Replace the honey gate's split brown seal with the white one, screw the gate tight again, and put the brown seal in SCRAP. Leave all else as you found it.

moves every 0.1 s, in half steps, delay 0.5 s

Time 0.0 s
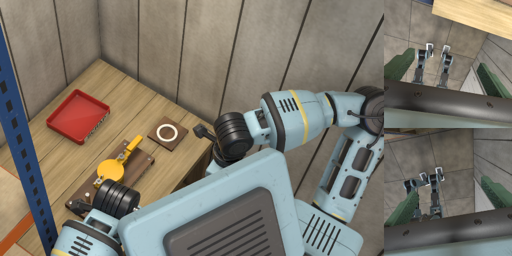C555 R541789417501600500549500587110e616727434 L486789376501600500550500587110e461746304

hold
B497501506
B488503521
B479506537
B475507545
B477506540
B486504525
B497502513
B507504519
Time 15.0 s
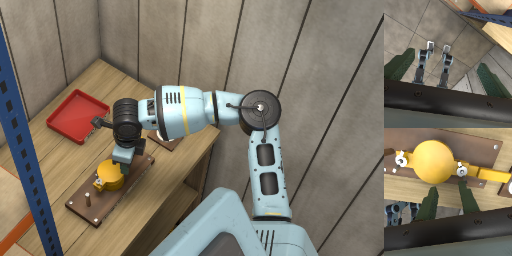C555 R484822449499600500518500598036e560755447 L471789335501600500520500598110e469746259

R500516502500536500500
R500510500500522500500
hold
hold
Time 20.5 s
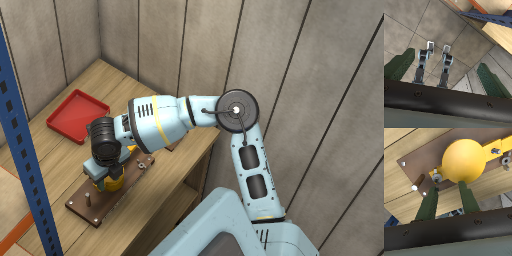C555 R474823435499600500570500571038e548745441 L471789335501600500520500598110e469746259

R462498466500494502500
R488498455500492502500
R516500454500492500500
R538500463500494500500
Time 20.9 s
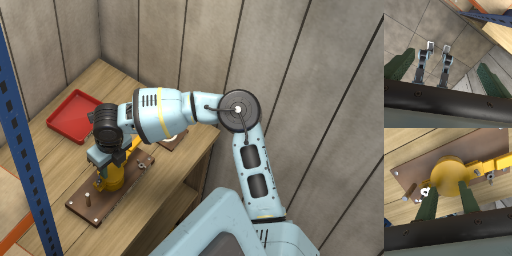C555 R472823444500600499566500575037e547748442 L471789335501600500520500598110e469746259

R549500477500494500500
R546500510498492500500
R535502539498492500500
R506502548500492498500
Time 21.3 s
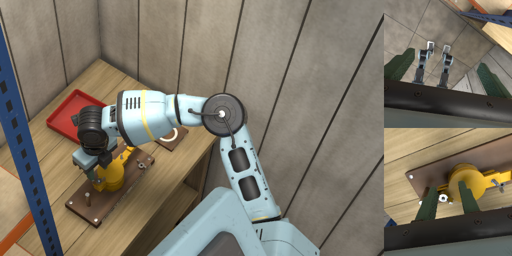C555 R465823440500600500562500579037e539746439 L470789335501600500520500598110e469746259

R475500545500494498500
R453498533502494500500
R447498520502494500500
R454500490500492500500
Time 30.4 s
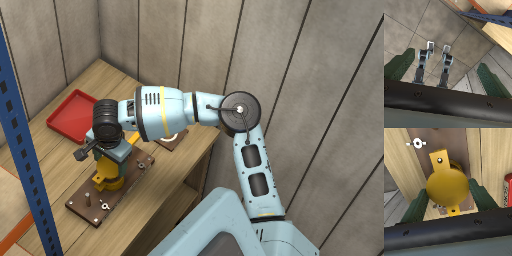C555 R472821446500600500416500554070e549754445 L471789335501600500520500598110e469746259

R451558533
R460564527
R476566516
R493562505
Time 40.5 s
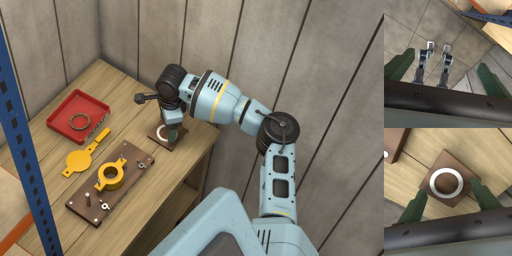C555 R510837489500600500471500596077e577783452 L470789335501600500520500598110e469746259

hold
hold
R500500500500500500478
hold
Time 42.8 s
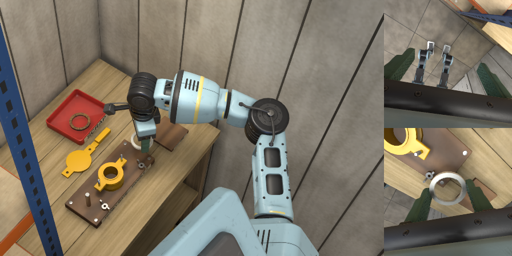C555 R491821466500600500471500596061e566767451 L470789335501600500520500598110e469746259

R488540488
R500528502
hold
hold
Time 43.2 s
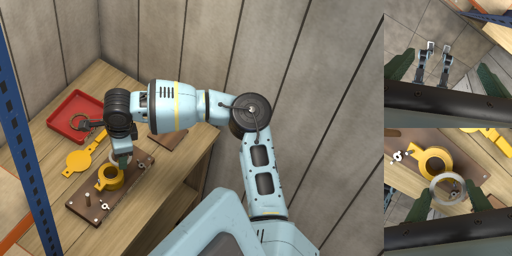C555 R477820450501600500471500596061e554759448 L470789335501600500520500598110e469746259

hold
R500506500
R498512500
R500514500
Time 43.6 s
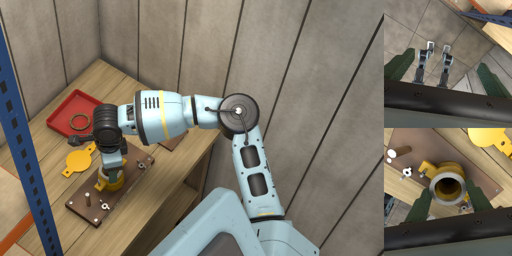C555 R473827445500600500471500596061e549758447 L470789335501600500520500598110e469746259

R500512500
R500512500
R500510500
hold
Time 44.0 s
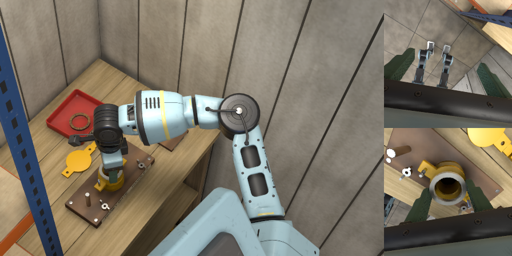C555 R473827445500600500471500596061e549758447 L470789335501600500520500598110e469746259

R500502500
hold
hold
R500502500500500500511
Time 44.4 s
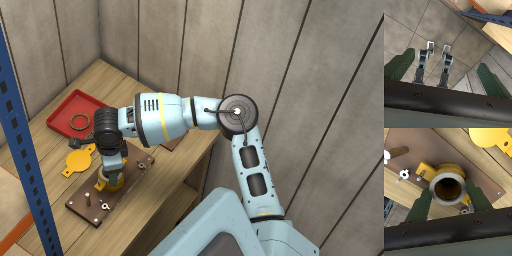C555 R473830445500600500471500596061e549759447 L470789335501600500520500598110e469746259

hold
R500500500
hold
R500478500
R500442500
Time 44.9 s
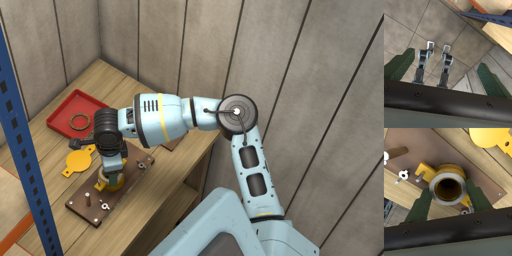C555 R473831445500600500471500596063e548759447 L470789335501600500520500598110e469746259

R485432509500490500514
R460456525500472500500
R438492539500458500500
R431520547502454500500
R435538544502454500500
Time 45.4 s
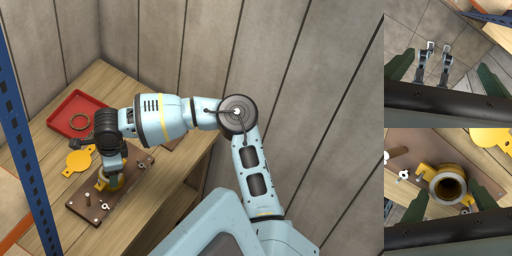C555 R473829445500600500471500596072e549759447 L470789335501600500520500598110e469746259

R440550539500452502500
R449562533500452502500
R457570530502456502500
R471562521502466502500
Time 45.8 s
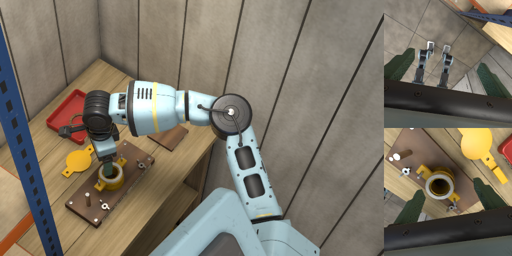C555 R465820450500600499454501589086e541756443 L471789335501600500520500598110e469746259

R487542508
R496522503
R500508500500500500500
R500502500
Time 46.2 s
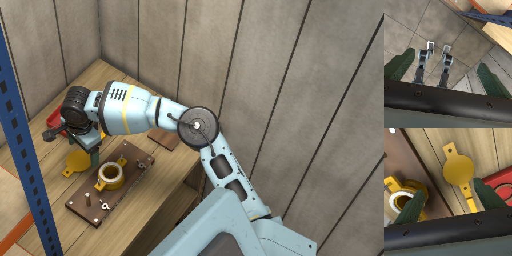C555 R452830459500600499425501567086e525763438 L470789335501600500520500598110e469746259

hold
hold
R500518502
R500532502
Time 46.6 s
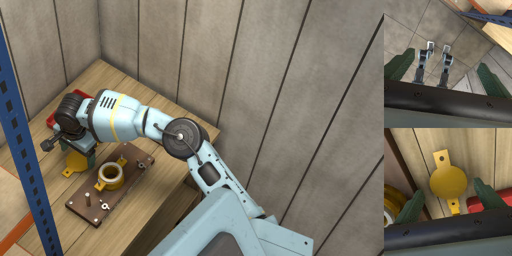C555 R448840461500600500416500555086e520769436 L470789335501600500520500598110e469746259

R500530500
R498514500
R500506500
hold
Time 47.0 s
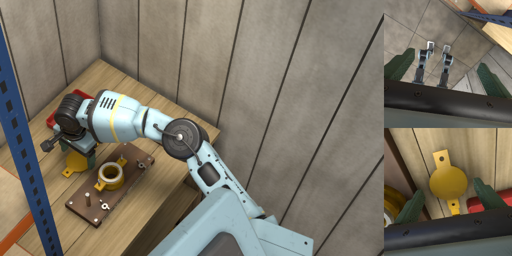C555 R448840461500600500416500555086e519769436 L470789335501600500520500598110e469746259

hold
R500500500500500500474
hold
hold
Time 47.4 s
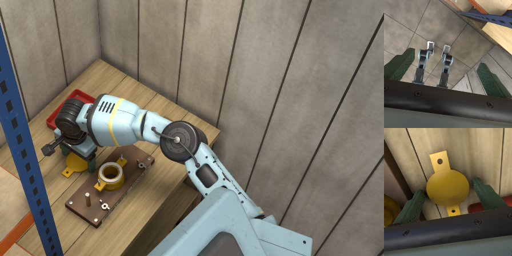C555 R448845462500600500416500555086e519772436 L470789335501600500520500598110e469746259

hold
hold
hold
R500490500
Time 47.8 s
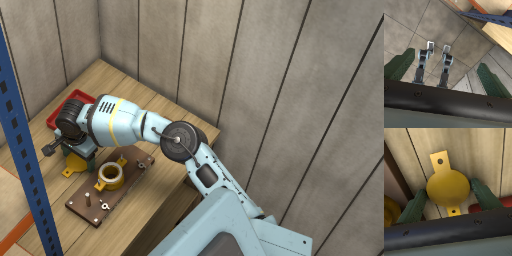C555 R448846462500600500416500555072e519772436 L470789335501600500520500598110e469746259

R502478500
R516448489
R533420478
R547410469
R557416464
R568434458
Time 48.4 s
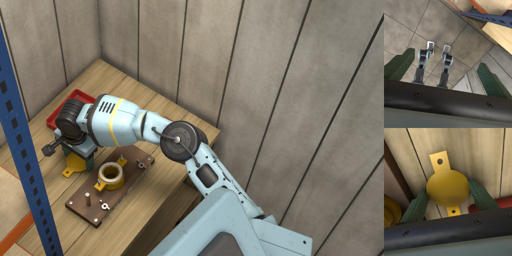C555 R448845461500600500416500555071e519772436 L470789335501600500520500598110e469746259

R575454450
R569484455
R553506466
R529512481
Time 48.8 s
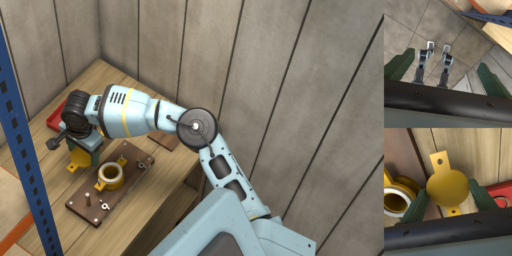C555 R454830457500600500416500555071e529762440 L470789335501600500520500598110e469746259

hold
hold
hold
R500502500500498500500
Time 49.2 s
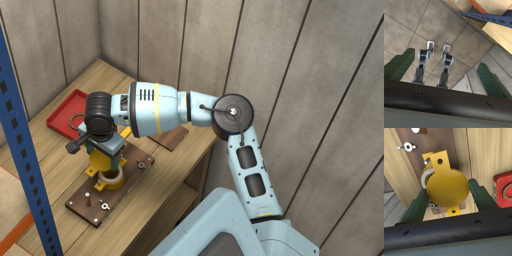C555 R469820448499600500416499555071e547757446 L471789335501600500520500598110e469746259

R500508500
R498512500
R500512500
R500508500
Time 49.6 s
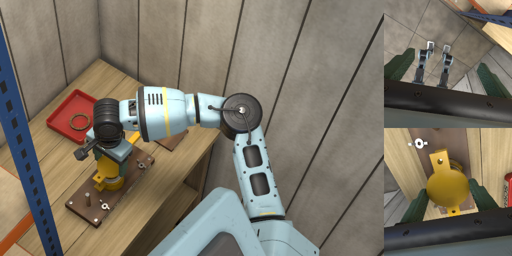C555 R473821445500600500416500555071e550759447 L470789335501600500520500598110e469746259

hold
hold
hold
R500514500
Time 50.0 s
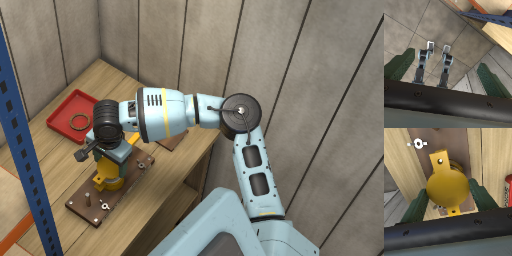C555 R473823445500600500416500554071e550759447 L470789335501600500520500598110e469746259

R500528500
R500528502
R500516502
R500506500
hold
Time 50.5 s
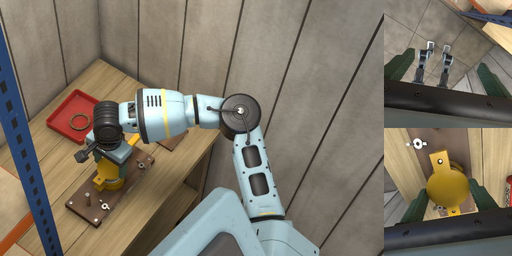C555 R473824445500600500416500554071e550759447 L470789335501600500520500598110e469746259

R500502500
hold
R500502500500500500511
hold
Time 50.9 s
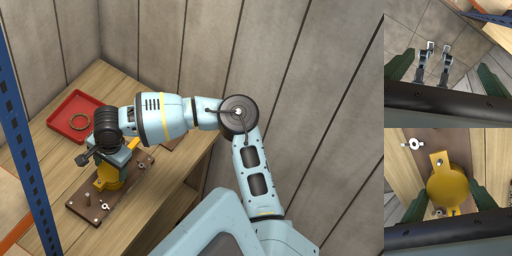C555 R473829446500600500416500554071e549761447 L470789335501600500520500598110e469746259

hold
hold
R500494500
R500466500
R502440502500506500460
